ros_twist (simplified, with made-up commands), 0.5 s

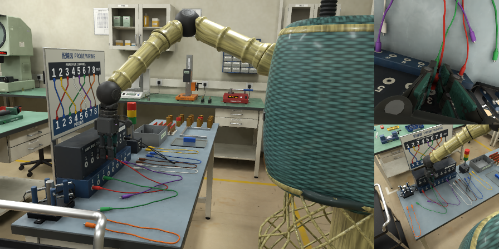R 752 -23 128, 4 0 -100, -4 100 0, 11. Base. Camera 256 945 492, 19 -95 -22, -98 -21 3

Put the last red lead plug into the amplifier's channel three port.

twist: {linear: {x: 0.028, y: 0.000, z: -0.001}, angular: {x: 0.00, y: -0.01, z: 0.00}}
gripper: {position: 0.000}
cmd_vel: {linear: {x: 0.000, y: 0.000}, angular: {z: 0.000}}
